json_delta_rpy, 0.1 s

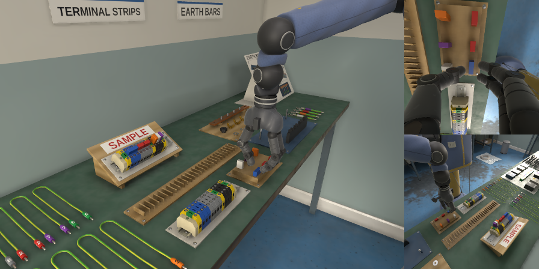R 549 -343 59, 0 0 -100, -100 -9 0, 26, tips 0 -25 177, 15 23 178, -15 23 178. Camera 203 309 473, 60 -68 -41, -75 -66 1

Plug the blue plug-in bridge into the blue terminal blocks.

{"arm": {"position": {"x": 0.1, "y": 0.1, "z": -3.7}, "grip": 0.15, "thumb": {"thumb_x": 0.0, "thumb_y": 2.6, "thumb_z": -0.3}, "index": {"index_x": 0.0, "index_y": -3.2, "index_z": -0.1}, "middle": {"middle_x": 0.0, "middle_y": -2.6, "middle_z": -0.7}}}
